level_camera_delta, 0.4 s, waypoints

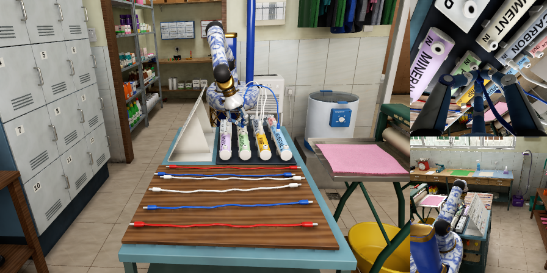R 154 428 1224, 35 93 5, 93 -36 10, 9, tips 0 -11 145, 11 6 146, -12 7 146. Base. Camera 1345, -1 37 93, 100 4 0

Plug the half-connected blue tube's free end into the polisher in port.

R504509497500500500504t500518489i471488478m528487479 B500500500
